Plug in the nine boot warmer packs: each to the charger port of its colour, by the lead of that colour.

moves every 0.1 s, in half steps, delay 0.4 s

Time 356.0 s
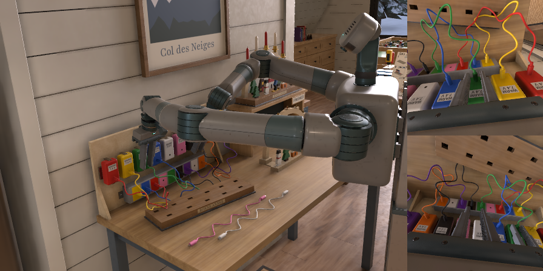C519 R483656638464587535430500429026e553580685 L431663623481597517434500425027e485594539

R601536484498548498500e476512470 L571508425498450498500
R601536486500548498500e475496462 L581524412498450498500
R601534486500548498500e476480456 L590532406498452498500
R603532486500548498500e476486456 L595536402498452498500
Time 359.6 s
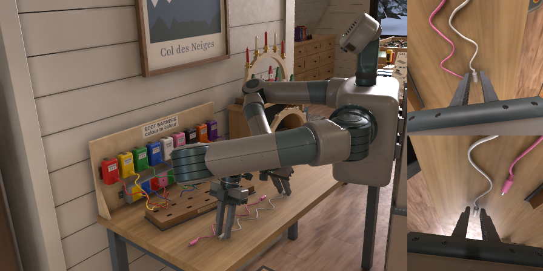C519 R569700623533587538425500566026e546609678 L502700550483597481574500433027e484608492

hold
hold
hold
hold
hold
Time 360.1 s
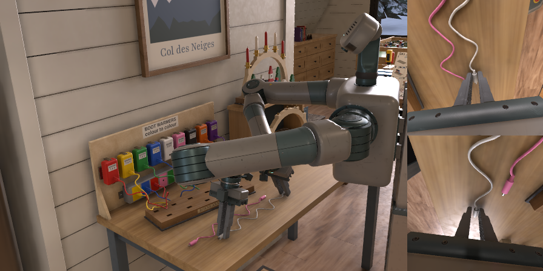C519 R569700623533587538425500566011e546609678 L502700550483597481574500433012e484608492

R497482504500496500500 L497484504498504500500
R495458505500490500500e492480485 L497462504498510500500e503462480
R491432509500478500500 L495436507500520500500e506444475
R488422512500468500500e485420476 L493424509500530500500e506434469
R477418519500460500500e486402472 L484422516500538500500
R462422525500456498500 L475426523500542500500
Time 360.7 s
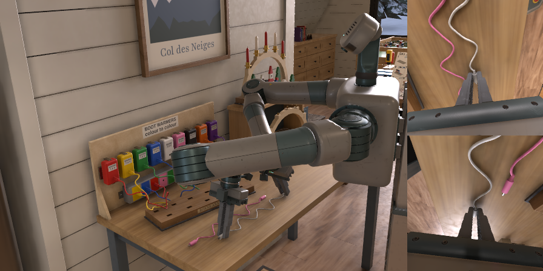C519 R568697623532587538424500564011e546607678 L502698550483597481573500432012e484606492

R447426535500454498500 L465430533500544500500
R433428543500454498500 L457432544500546500500
R420430549500452500500 L452436554498546500500
R410432552500452500500 L447438563498546500500
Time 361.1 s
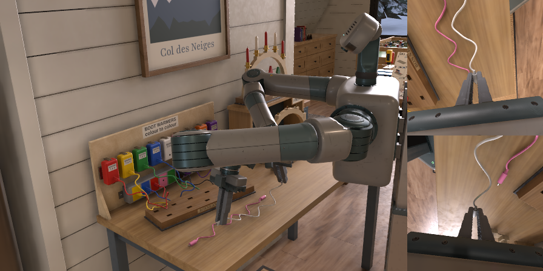C519 R565683625523587544412500547011e545594677 L500685552479597485558500418012e484595490

R397436554500452500500e528434516 L444442571500546500500
R391442553500454500500e528442516 L441448576500546500500
R386446553502452502500e528448518 L440452582502546500500
R380450552500452502500e526458514 L439456586502546502500
